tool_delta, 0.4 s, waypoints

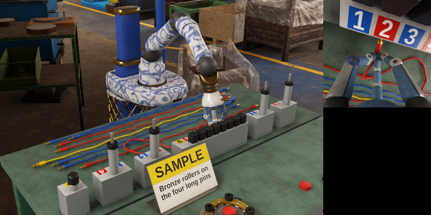R 217 707 1413, 18 98 -10, -91 12 -40, 0, tips 0 -10 146, 5 3 147, -4 3 144. Base. Camera 764, 0 40 91, 100 1 0

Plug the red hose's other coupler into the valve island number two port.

R516495504500501500562t500541464i456474435m541476445 B500500500
